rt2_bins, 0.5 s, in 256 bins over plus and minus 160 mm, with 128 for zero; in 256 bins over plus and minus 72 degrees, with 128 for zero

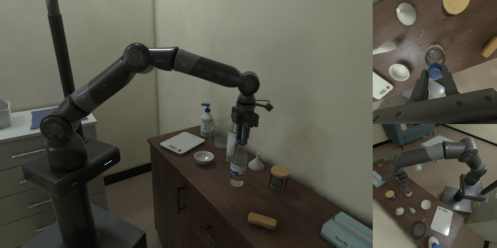R 703 308 209, -1 1 -100, 78 -62 -1, 29. Camera 924 -522 643, -45 80 -41, 87 50 1

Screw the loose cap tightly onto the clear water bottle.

0 130 127 149 128 126 128 254
